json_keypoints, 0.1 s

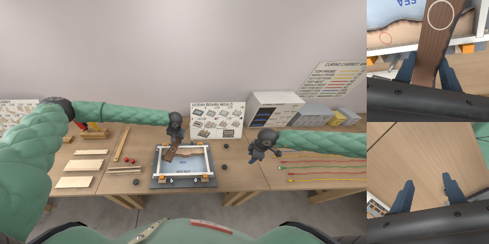R 502 -414 141, 0 0 -100, -93 36 0, 51. L 622 39 152, 4 -2 -100, 35 94 -1, 41. Base. Head 0 46. Camera 145 -4 831, 69 0 -72, 0 -100 0
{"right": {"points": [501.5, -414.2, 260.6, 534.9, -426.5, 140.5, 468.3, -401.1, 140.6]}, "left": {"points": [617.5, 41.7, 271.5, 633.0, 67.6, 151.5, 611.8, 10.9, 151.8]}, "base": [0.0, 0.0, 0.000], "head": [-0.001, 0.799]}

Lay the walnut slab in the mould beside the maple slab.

{"right": {"points": [501.3, -414.0, 260.8, 534.6, -426.3, 140.8, 468.0, -400.9, 140.9]}, "left": {"points": [578.3, 28.0, 266.4, 589.8, 34.3, 146.6, 577.0, 18.1, 146.3]}, "head": [0.000, 0.796]}
